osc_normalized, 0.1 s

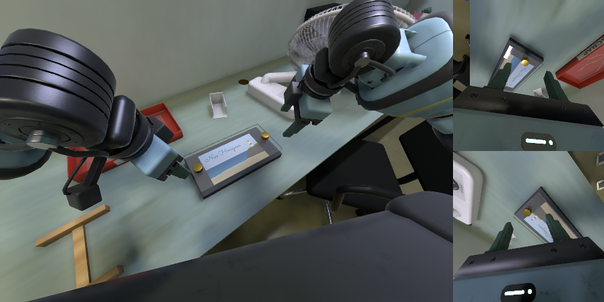R 481 -236 914, 29 3 -96, -93 26 -27, 68. L 409 64 914, 24 -17 -96, 76 64 8, 68. Base. Camera 220 -16 1189, 58 -12 -81, -21 -98 0

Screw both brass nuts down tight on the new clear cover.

[-0.043, -0.017, 0.027, 0.004, -0.064, 0.001, -0.30, -0.035, 0.034, 0.026, -0.036, -0.058, 0.000, -0.28, 0.000, 0.000, 0.000]
